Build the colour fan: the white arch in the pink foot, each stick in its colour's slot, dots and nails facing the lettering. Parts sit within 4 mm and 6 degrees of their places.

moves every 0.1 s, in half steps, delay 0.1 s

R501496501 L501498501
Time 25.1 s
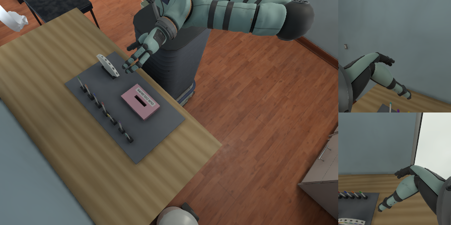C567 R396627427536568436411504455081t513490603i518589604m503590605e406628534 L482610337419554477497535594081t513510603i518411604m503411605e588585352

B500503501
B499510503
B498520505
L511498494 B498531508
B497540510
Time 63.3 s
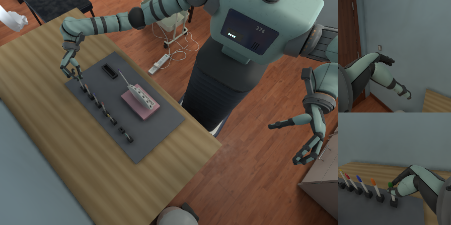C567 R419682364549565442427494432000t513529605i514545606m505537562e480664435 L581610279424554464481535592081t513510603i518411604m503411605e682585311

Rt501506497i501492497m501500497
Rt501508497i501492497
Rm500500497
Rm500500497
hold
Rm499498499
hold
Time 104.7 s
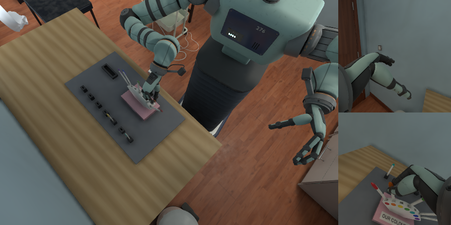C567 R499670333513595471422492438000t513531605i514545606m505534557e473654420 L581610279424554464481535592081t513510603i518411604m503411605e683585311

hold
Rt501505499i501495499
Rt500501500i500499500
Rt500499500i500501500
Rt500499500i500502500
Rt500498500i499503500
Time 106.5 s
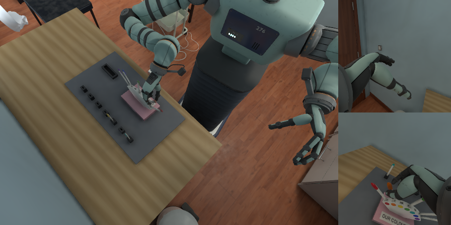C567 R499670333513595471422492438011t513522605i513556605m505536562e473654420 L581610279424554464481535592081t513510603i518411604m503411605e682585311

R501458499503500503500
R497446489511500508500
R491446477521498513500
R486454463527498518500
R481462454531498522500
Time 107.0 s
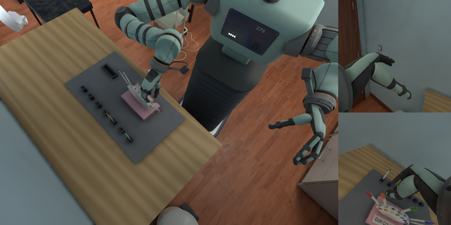C567 R498658330506598482423493436011t513522605i513556605m506537562e471645411 L581610279424554464481535592081t513510603i518411604m503411605e682585311

R477472446533498524500
R475484442531498522500e525466418
R477496438530498521500e535482422
R475504437531498522500e542490423
R478512437530498524500
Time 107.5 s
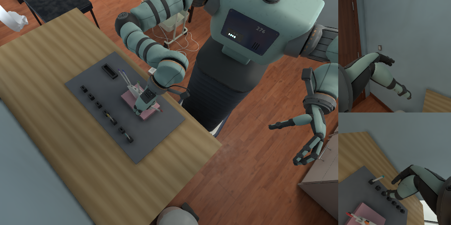C567 R491654314485598512426497433011t512523605i513556605m506537562e476632388 L581610278424554464481535592081t513510603i518411604m503411605e682585311

R481524439530496524500
R481530442528496522500
R483538449528498522500
R484544456530498524500
R486548466528496522500
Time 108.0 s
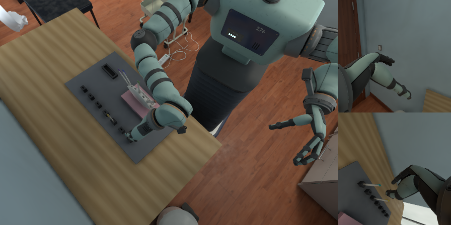C567 R485662299464585540427501432011t513523605i513556605m506537562e491631369 L581611278424554464481535592081t513510603i518411604m503411605e683585311

R488550477527496521500
R491546489526496520500
R493538496521496515500
R494532503516496513500
R496524507509498508500
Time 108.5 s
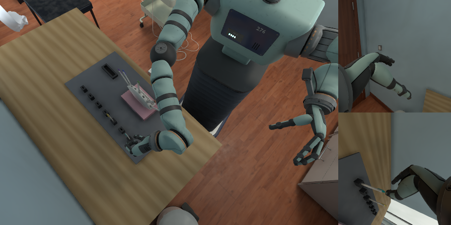C567 R482673294450565557428505431011t513523605i513556605m506537562e508632359 L581611278424554464481535592081t513510603i518411604m503411605e683585311

R496514507504498504500
R496506507
R500500506500500500500
hold
hold
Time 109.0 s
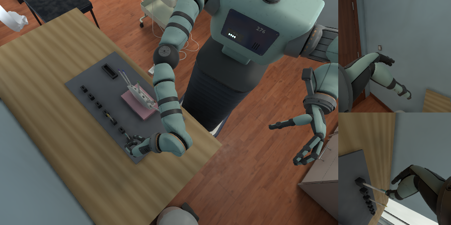C567 R481676294447561559428505430011t513523605i513556605m506537562e510634358 L581611278424554464481535592081t513510603i518411604m503411605e683585311

hold
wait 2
R499498507
R497498509
hold
hold
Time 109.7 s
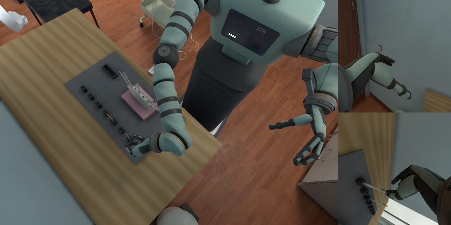C567 R481676295447561559428505430011t513523605i513556605m506537562e510634358 L581611278424554464481535592081t513510603i518411604m503411605e683585311

hold
R492506514
R485514524
R480518528501500499500
R480518526
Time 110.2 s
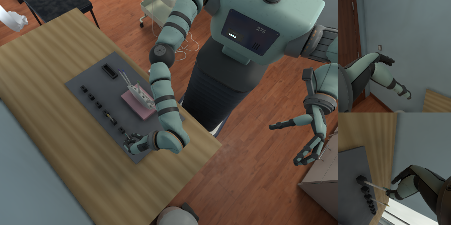C567 R478679298447561559428506430011t513523605i513556605m506537562e506636360 L581611278424554464481535592081t513510603i518411604m503411605e683585311

R485514521
R489510517
R494504511
hold
hold
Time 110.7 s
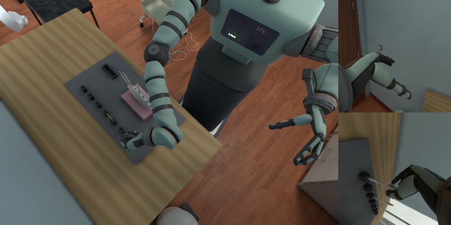C567 R475682301448561559428506430011t513523605i513556605m506537562e502639364 L581611278424554464481535592081t513510603i518411604m503411605e683585311

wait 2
Rt500505500i500495500
hold
Rt500505500i500495500
Rt500505500i501495500
Rt500505500i501495500
Rt500505500i501495500
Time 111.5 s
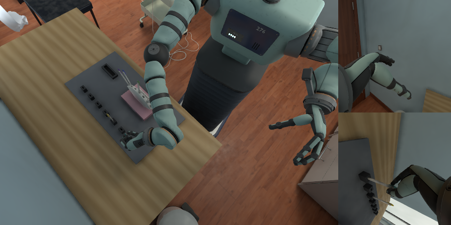C567 R475682301448561559428506431003t513528605i513550606m506537562e502639364 L581611278424554464481535592081t513510603i518411604m503411605e683585311

Rt500505500i500495500
Rt500501499i500498499
Rt501505498i501494498m500500499
Rt501507497i501493497m500500497
Rt501508498
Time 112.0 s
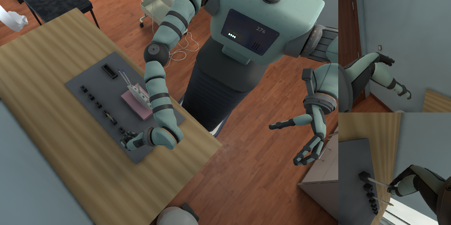C567 R475682301448561559428506431000t513531605i514546606m506537562e502639364 L581611278424554464481535592081t513510603i518411604m503411605e683585311

Ri501493498m500500497
Rm500500497
hold
hold
Ri501493497m499498499
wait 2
